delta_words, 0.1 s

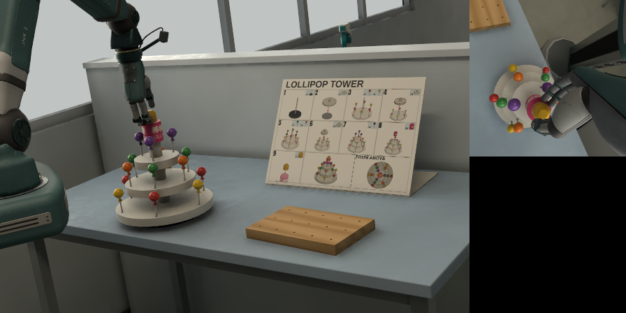R -255 323 1739, 13 80 58, -18 60 -78, 35, tips 15 21 124, 21 71 125, 4 71 125. Base. Camera 598, -3 26 97, 99 13 0

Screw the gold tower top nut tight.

R right 1 up 1 ccw 4 close 1t500501500i500500500 B500500500
